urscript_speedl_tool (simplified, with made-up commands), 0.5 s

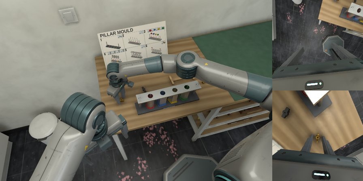R -135 877 524, 1 100 0, -52 0 -85, 40. L -122 568 154, 0 100 0, 79 0 62, 128. Base. Camera 897, -4 83 55, 100 5 0

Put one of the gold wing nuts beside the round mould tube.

right: speedl(in_tool([0.001, 0.001, 0.002, 0.00, 0.00, 0.00]), a=5)
right: rq_move(255)
left: speedl(in_tool([0.000, 0.000, 0.000, 0.00, 0.00, 0.00]), a=5)
left: rq_move(0)
set_base([0.000, 0.000, 0.000])
